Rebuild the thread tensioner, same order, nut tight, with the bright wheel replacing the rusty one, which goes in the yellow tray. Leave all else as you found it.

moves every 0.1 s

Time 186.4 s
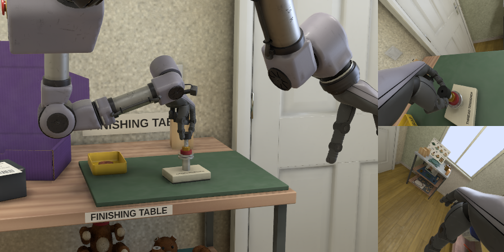C512 R576564499500600500596500527096t515488623i526605624m505606625r484606622l460602603e511464443 L500595679501600503454503411012t514472624i522434625m505456569r489460561l473462556e418572626

L500501501500543499500t503482495m500500497r500500497l500500498
L500501501499537500500m500500497r500499497l500499498
L500501501499532500500
L501502500499529500500t503482495m500500497r500499498l500499498
L501502501499526500500
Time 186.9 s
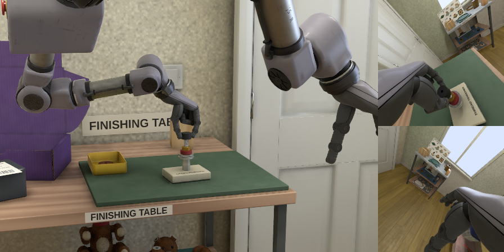C512 R576564499500600500596500527096t515488623i526605624m505606625r484606622l460602603e511464443 L500595679502600502413502451012t515472624i522434625m505456566r488459558l473461553e398560651

L500502500499516499500
L500502500m500499498r500499499l500499499
hold
hold
L500502500500500500500
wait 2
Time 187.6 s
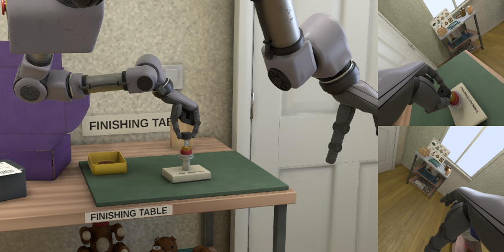C512 R576564499500600500596500527096t515488623i526605624m505606625r484606622l460602603e511464443 L500595679503600502407503464013t516473624i522434625m505455563r488458556l472460551e395554658

L501502500500512501500
L501502500500523501500
L501502501499527500500
L501502500499526500500
L501502500499517500500t498481494r500499499l500499499
